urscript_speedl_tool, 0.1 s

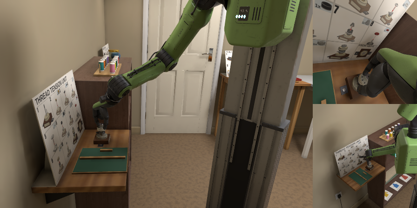R -222 426 897, -1 100 0, -77 -1 64, 16, tips 15 24 124, 16 67 125, 6 43 74, -10 40 66. Base. Camera 516, 1 34 94, 100 -4 0

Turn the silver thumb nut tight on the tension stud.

speedl(in_tool([-0.031, 0.036, -0.006, -0.07, 0.01, 0.02]), a=5)
rq_move(203)
set_thumb([0.000, 0.000, 0.000])
set_index([0.000, 0.000, 0.000])
set_middle([0.000, 0.000, 0.000])
set_ring([0.000, 0.000, 0.000])
set_base([0.000, 0.000, 0.00])
